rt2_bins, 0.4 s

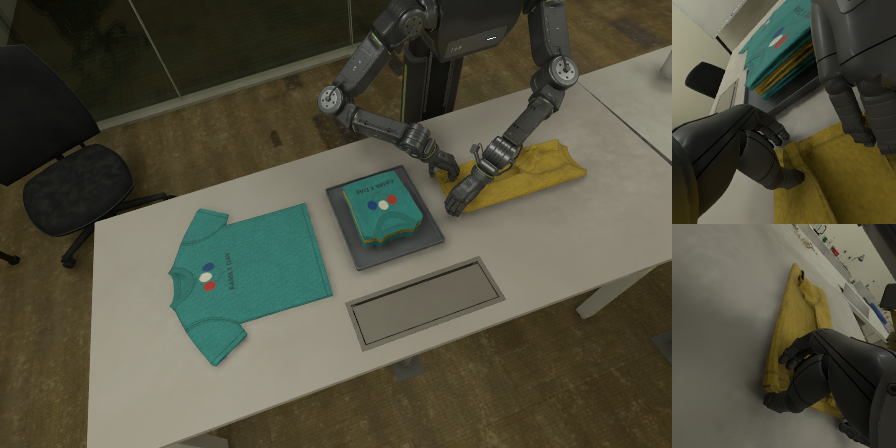R 374 -202 17, 0 0 -100, 31 95 0, 41, tips 13 13 105, 18 66 105, 3 66 105, -10 66 102, -23 68 92. L 498 -213 17, 0 0 -100, -20 98 0, 41, tips 12 -13 104, 18 -66 105, 3 -66 105, -10 -66 102, -23 -68 91. Base. Camera 1070 -685 997, -55 9 -83, 31 95 -10

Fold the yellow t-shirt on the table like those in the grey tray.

0 128 128 126 128 128 128 126 128 128 128 128 128 128 128 128 128 128 128 128 128 128 128 128 128 125 128 128 128 126 128 128 128 128 128 128 128 128 128 128 128 128 128 128 128 128 128 128
